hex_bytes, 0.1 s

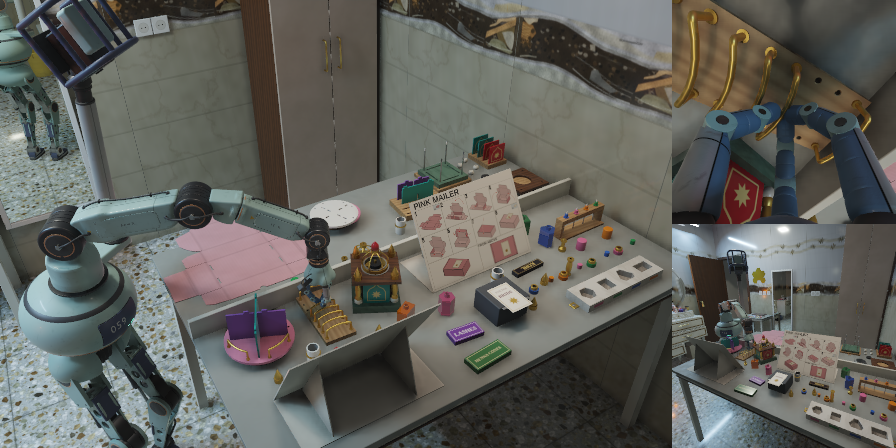R -94 1221 1390, 0 100 0, -45 0 90, 3, tips 0 -12 146, 7 5 144, -6 5 145. Base. Camera 1271, -2 56 83, 100 4 0

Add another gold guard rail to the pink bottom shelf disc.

801800747800800800FFF800800800800800800800800800800800800
